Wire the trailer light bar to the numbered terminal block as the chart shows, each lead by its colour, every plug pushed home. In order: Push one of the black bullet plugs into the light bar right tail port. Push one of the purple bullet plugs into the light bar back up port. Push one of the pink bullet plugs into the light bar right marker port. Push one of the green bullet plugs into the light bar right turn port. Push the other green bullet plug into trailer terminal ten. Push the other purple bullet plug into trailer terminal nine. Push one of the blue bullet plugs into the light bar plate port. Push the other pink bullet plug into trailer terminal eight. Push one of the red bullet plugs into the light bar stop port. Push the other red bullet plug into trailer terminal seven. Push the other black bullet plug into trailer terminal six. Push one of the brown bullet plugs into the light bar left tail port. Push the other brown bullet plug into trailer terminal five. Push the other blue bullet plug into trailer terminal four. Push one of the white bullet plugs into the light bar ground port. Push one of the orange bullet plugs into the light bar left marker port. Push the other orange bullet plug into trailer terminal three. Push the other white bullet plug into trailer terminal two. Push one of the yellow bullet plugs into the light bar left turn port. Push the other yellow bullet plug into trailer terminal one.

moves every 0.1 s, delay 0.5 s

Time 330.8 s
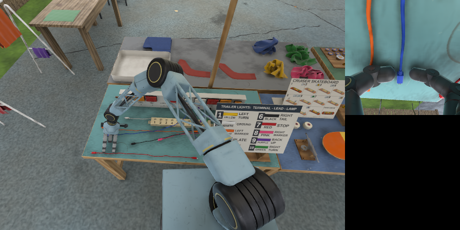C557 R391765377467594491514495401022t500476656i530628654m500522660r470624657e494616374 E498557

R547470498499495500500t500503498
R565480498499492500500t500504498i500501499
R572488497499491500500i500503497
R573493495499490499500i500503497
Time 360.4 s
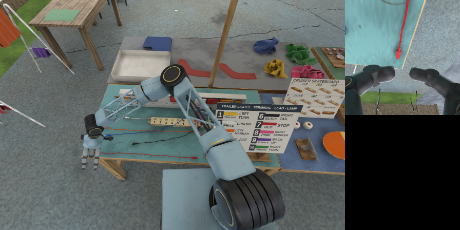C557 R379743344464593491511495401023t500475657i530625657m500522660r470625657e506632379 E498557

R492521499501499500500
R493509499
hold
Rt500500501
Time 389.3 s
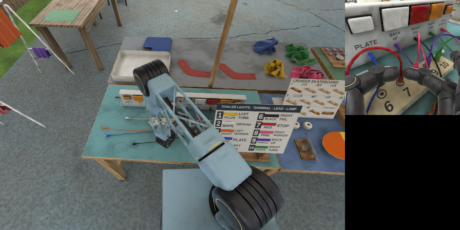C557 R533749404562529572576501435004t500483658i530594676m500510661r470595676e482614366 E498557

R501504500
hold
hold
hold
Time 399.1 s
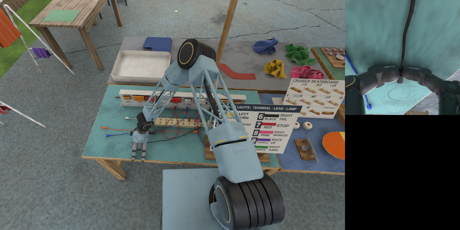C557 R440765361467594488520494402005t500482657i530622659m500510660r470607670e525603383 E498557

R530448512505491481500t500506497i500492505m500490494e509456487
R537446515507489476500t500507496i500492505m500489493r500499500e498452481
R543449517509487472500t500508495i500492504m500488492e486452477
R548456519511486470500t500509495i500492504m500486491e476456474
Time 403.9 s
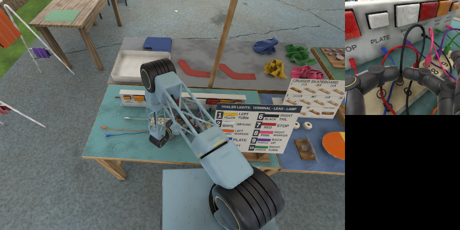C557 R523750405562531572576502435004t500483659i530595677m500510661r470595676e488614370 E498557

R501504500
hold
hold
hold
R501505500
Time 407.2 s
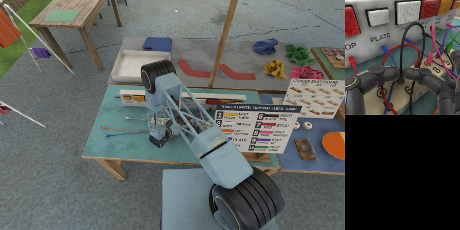C557 R523752405562531572576502435004t500483659i530595677m500510661r470595676e488616370 E498557

Rt500497499
hold
Rm500499500
R496497495
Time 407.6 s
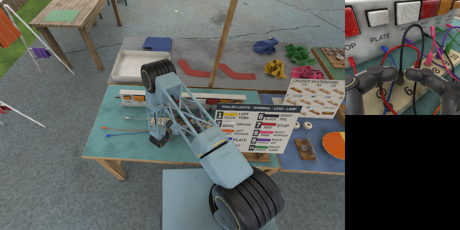C557 R523751405562531572576501435014t500480658i530616664m500517659r470614665e488615370 E498557

R488492487
R481479479
R478464474
R482449478500500501500
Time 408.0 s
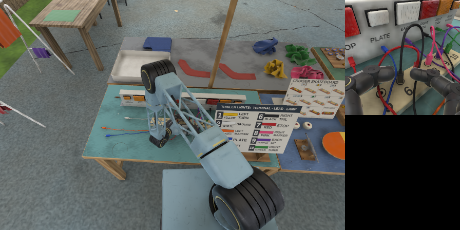C557 R523751405562531572576501435024t500475657i530625657m500523660r470624657e488616370 E498557

R487441484500498503500
R494441493500497506500
R499449503499498512500
R502457513498499518500
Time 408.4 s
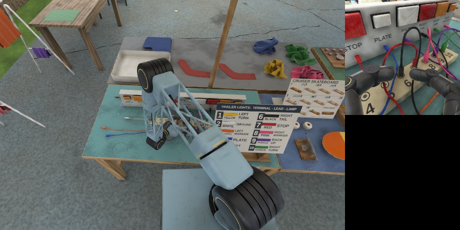C557 R518746399561531573576501435023t500475657i530625657m500522660r470624657e486612368 E498557

R503463520498500521500
R505471529498501524500e552441493
R506480539498502527500e557450494
R508487546498503529500e563459498
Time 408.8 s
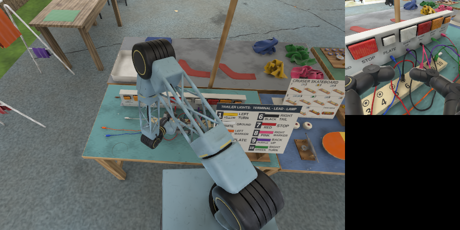C557 R513724394557535574578506438023t500475657i530625657m500522660r470624657e486590363 E498557

R511491546496502528500
R513493544495501526500e564474499
R514495542495500525500e552478495
R514496543494500523500e546483495
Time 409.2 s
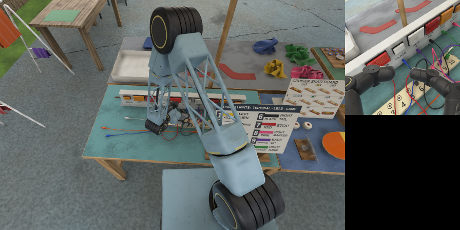C557 R513711403544552573572528437023t500475657i530625657m500522660r470624657e504564361 E498557

R516497542492499522500e541487496
R518497543492498521500e541492498
R522498545491497519500e546499502
R525499550489497517500
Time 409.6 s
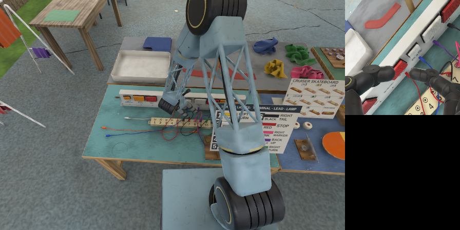C557 R517708420524569569556548432023t500475657i530625657m500522660r470624657e528551360 E498557

R529498555487496515500
R530499557486494511500
R529499559487493507500
R527502559488494503500
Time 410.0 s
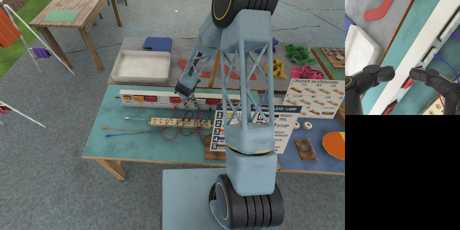C557 R522708437503579562540556427023t500475657i530625657m500522660r470624657e543546359 E498557

R528507558490496499500e483538526
R526521550492497497500
R522538540494499497500
R514550524496501498500
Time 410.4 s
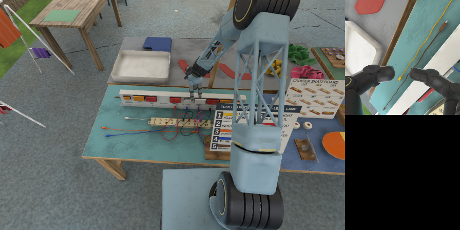C557 R532707458485587546535548420023t500475657i530625657m500522660r470624657e558550362 E498557

R506552510499501499500
R501536501
hold
R499501500
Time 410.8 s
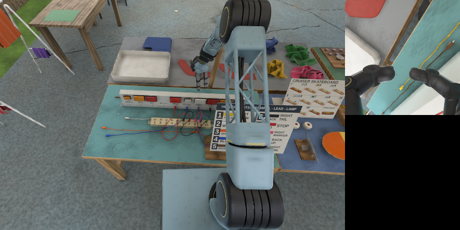C557 R543713479484593532540536416023t500475657i530625657m500522660r470624657e553564372 E498557

hold
hold
hold
R501518498
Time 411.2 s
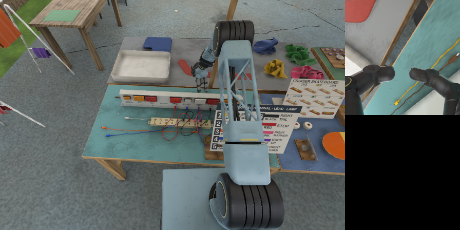C557 R545730483485594530540533415023t500475657i530625657m500522660r470624657e553583380 E498557

R501537496
R502552495
R502549496501500500500
R501543495
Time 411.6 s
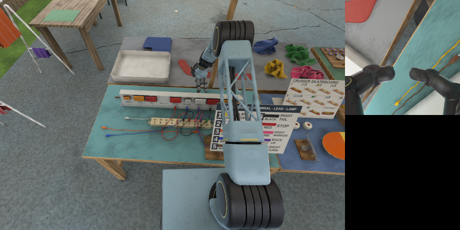C557 R545730483486594531540534415023t500475657i530625657m500522660r470624657e553583380 E498557

R499535498501499500500
R493522502500492500500
R486509505500485500500
R481499507501481500500i500502498r500500501e510510501
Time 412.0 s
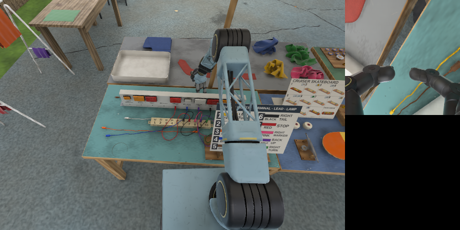C557 R546744482486594530540534415023t500475657i530625657m500522660r470624657e554591383 E498557

R479500506501481500500i500499500e510513502
R480500506500480500500
R482500504500480500500i500500499
R482500503500479501500i500501499
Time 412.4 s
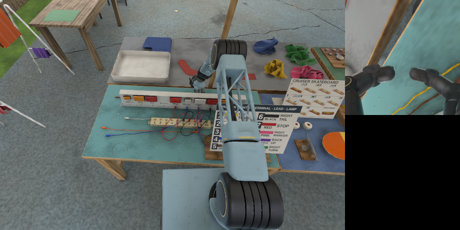C557 R544756482484594530546534418023t500475657i530625656m500522660r470625657e556603386 E498557

R482501502500480501500i500503497
R484500501500480501500i500504496
R485501499500480501500i500505495
R486500498501480501500i500505494
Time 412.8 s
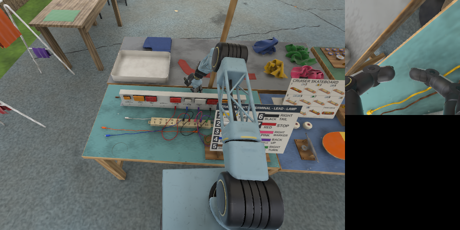C557 R536756484477594524567533433023t500475657i530622659m500522660r470625657e558607387 E498557

R487498497500481501500i500505494
R491486495500486501500i500505494
R496474493499489501500i500504495
R506475491497481498500i500503497
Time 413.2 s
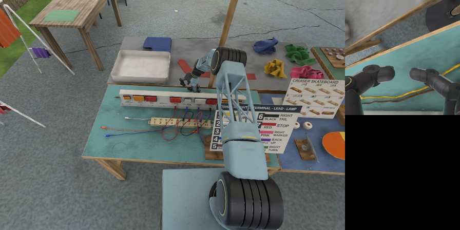C557 R529756484471594516583533454023t500475657i530622659m500522660r470624657e559613387 E498557

R514487490494469495500i500502498
R516497492492461492500
R515498494492459491500
R512497493493458490500
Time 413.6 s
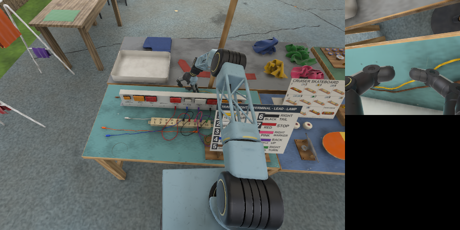C557 R524753483468594510591534474023t500475657i530623659m500522660r470624657e560616387 E498557

R511498493495458489500i500503497
R509499493497458488500
R509498492499458487500
R510497491500458487500i500503497
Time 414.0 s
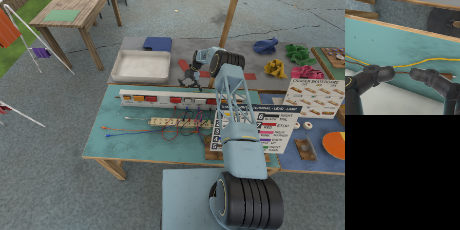C557 R529747479475596490596526513023t500475657i530621660m500522660r470624657e559617387 E498557

R510497491502458488500e480463498
R511498491504459488500i500503497e484455498
R512497491505459489500i500503497r500501499e484447493
R514496489506461490500i500506495e485447492
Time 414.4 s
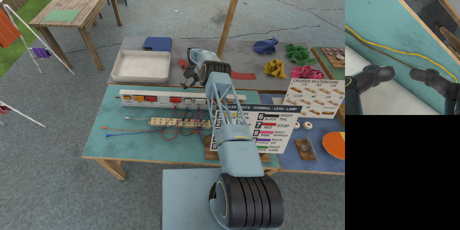C557 R534747476499597477576516563023t500475657i530620661m500522660r470624657e549630388 E498557

R515496488507463492500
R512497490506472494500i500508493
R507498494503486497500i500503497
hold
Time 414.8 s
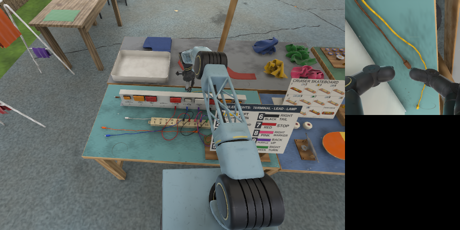C557 R539746473525596488531504595023t500475657i530618663m500522660r470624657e541617387 E498557

hold
hold
R501516500500503500500
R502534500500507501500
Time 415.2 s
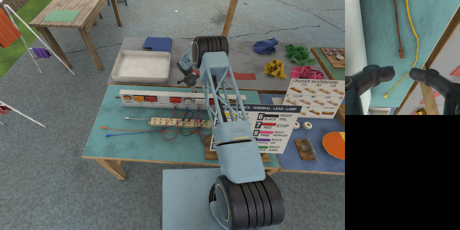C557 R545745470534593509486495599023t500475657i530625657m500522660r470625656e536598384 E498557

R503547500500509501500
R504544501500508501500
R506533500501505501500
R508521501501502500500
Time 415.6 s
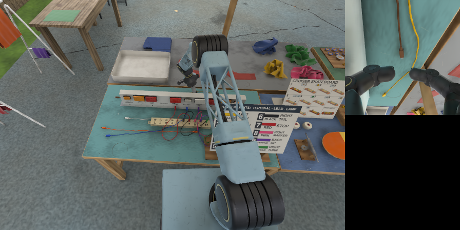C557 R545745470535593510486495599023t500476657i530624657m500522660r470625656e536597384 E498557

R506509501
hold
hold
hold
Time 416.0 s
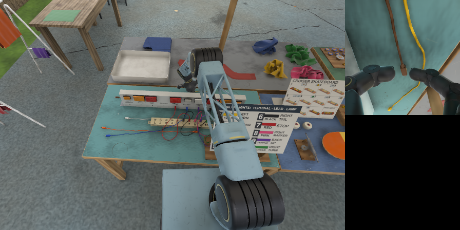C557 R546762470534594505497496600023t500476657i530624657m500522660r470625656e536612386 E498557

hold
R501501500
R502502501
R503503501
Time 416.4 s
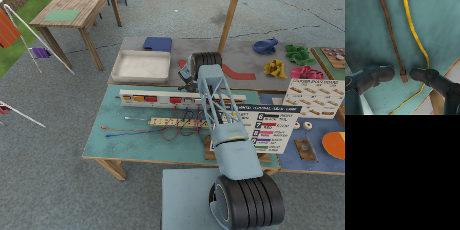C557 R548765470535594505498495600023t500475657i530624657m500522660r470625656e537617387 E498557

R503504501t500500501
R503505500
hold
Rt500502501m500497500
Rt500504501m500495500
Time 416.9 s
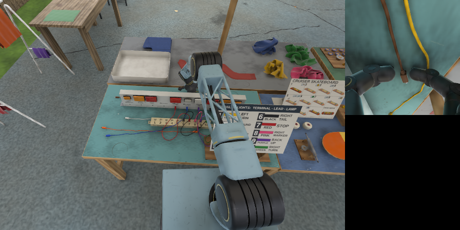C557 R549766470535594505498495600022t500476657i530624657m500522660r470625656e537617387 E498557

hold
R501504500m500495500
Rt500502501m500495500
hold
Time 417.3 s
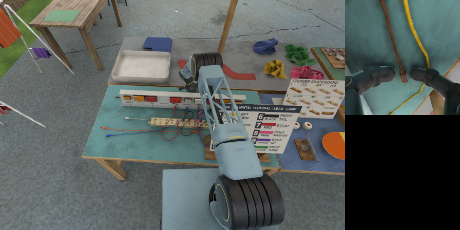C557 R549766471534594505498495600022t500476657i530624657m500522660r470625656e537618387 E498557

Rt500503501m500495500
Rm500495500
Rt500503501
R501504500t500500501m500498499r500499501
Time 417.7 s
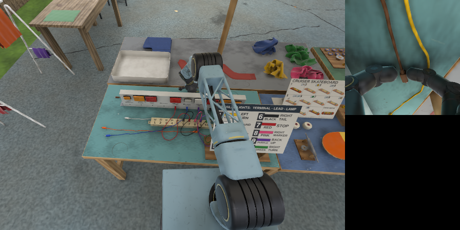C557 R549766470534594505498495600013t500480656i530624657m500516660r470625656e537618387 E498557

R502505500t500503499i500495504m500493496r500495505
Rt500506497i500493506m500488492r500493506
Rt500508496i500492506m500486491r500493506
Rt500508497i500492506m500485492r500492506
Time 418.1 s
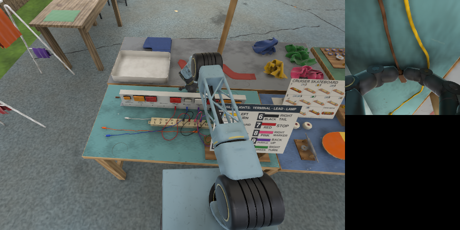C557 R549766470534594505498495600007t500481657i530624657m500511660r470625656e537618387 E498557

Ri500492506r500492506
Ri500492505r500492506
Rt500508497i500492505r500492505
Ri500492505r500492505
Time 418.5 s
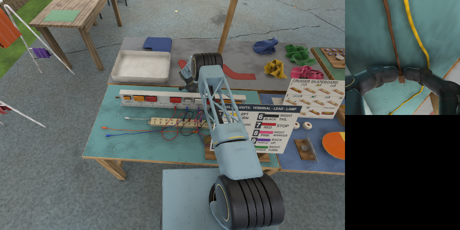C557 R550766470534594505498495600005t500482656i530620661m500510659r470620661e538618387 E498557

Ri500492505r500493504
Ri500492505r500492504
R500495500i500492505
R500483501i500491504r500494503
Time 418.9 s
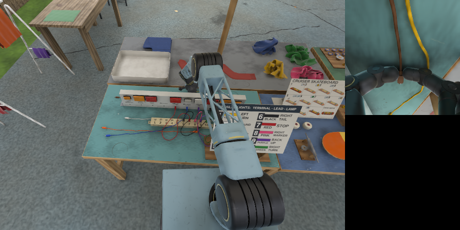C557 R550766471534594505498495600005t500482656i530610668m500510660r470611668e538618387 E498557

R499466501i500493504r500494503
R498446502i500495502m500488492
R497433503t500506497i500496502m500490493
R497427504t500507496i500497501m500488492
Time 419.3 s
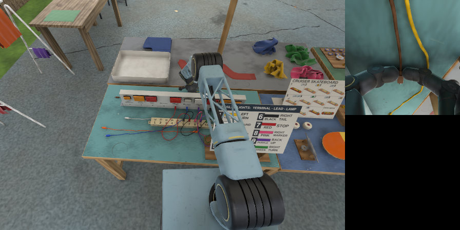C557 R550766471534594506498495600004t500482656i530605671m500510660r470601673e538618387 E498557

R498426503t500508496m500487491
R499424503m500486491e509449485
R497425502499499500500t500510496m500484491
R495426500499496499500
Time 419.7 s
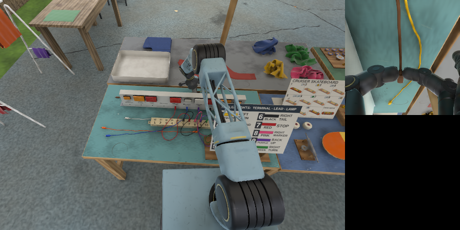C557 R549750471535594506498494600004t500482657i530597675m500510660r470595676e537607386 E498557

R484430497499493498500
R466440493499491497500
R450448492499488496500
R444451494499487495500
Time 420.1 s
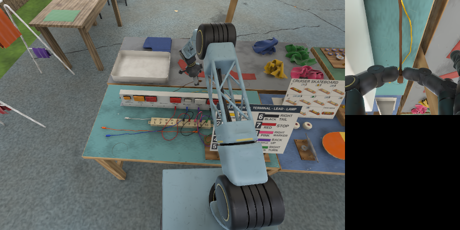C557 R548721472534594506498494600004t500482657i530594676m500510660r470595677e539585381 E498557

R444449496500485495500
R446448498500485495500e478478481
R447448498501484495500e481479481
R448448499501483495500t500509495m500485490
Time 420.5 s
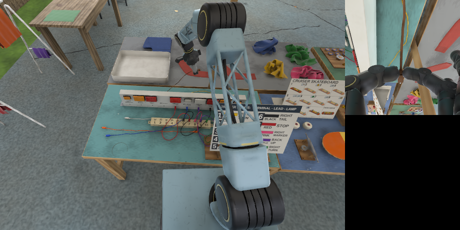C557 R539695471536593510487494599004t500483658i530594676m500510661r470595677e537566372 E498557

R448448499501482494500t500510494m500484489
R449446499502481494500t500509495m500485490
R450446500503481495500t500508495m500487491
R450445500503481495500t500509495m500485490
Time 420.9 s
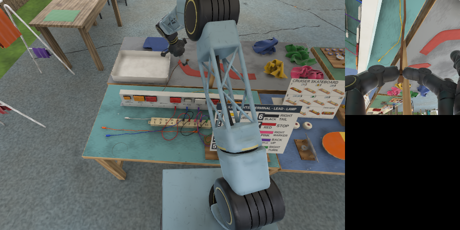C557 R517674470539590518466496594004t500483658i530594676m500510661r470595677e527556364 E498557

R451445500503481495500t500510494m500484489
R452445501504480495500t500509495m500485491
R452445501504480496500t500510494m500484489
R452444501505480496500
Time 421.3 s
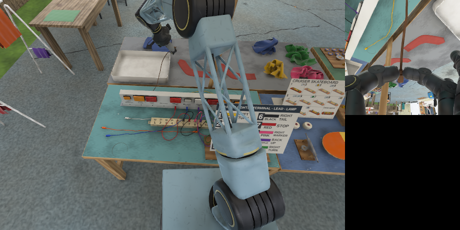C557 R497653469539587530443497582004t500483658i530594676m500510661r470595677e519548355 E498557

R453444503505481497500
R453445504505482497500
R455444505505483497500t500509495m500485491e495498495
R457442506505483497500t500510494m500484489
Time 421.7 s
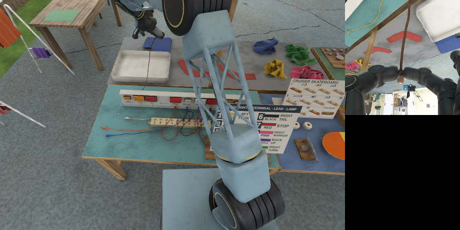C557 R477631470535583545423498564004t500483658i530594676m500510661r470595677e514541347 E498557

R462439505505483498500
R470435502505484499500
R479431499504486499500
R488427497504488499500
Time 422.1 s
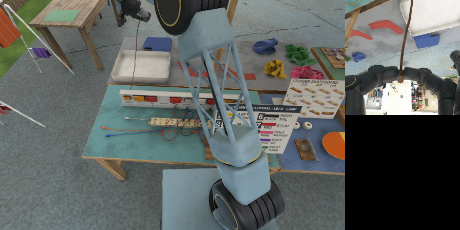C557 R457609472525578557409499541004t500483658i530594676m500510661r470595677e511538342 E498557

R493432496504489500500
R496442496503491500500
R498459497502494500500
R499480499
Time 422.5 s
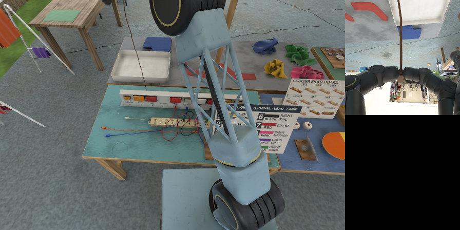C557 R443583473513574566402500520004t500483658i530594676m500510661r470595677e509537340 E498557

hold
Rt500507496i500499500m500488492r500499500
Rt500504497m500492495
hold
